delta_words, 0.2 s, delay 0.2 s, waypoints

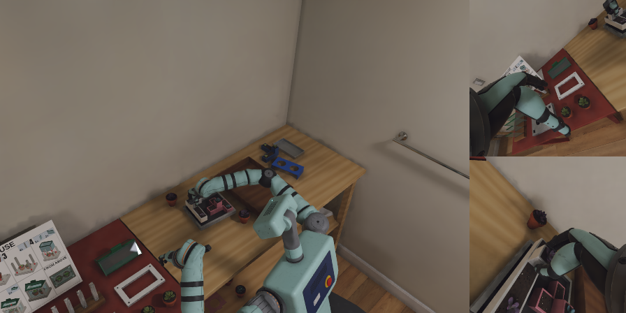R -161 1411 1367, 2 100 2, -58 0 81, 27, tips 13 19 104, 18 58 106, 4 59 105. L -178 1186 826, 0 100 0, 81 0 -58, 81, tips 13 10 103, 18 -89 104, 3 -90 105. Base. Camera 1500, 2 63 77, 100 -3 0

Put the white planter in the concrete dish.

R down 30 tipnear 1 close 14t501519494i498487497m500493498 L right 0 tipaway 0 B500500500
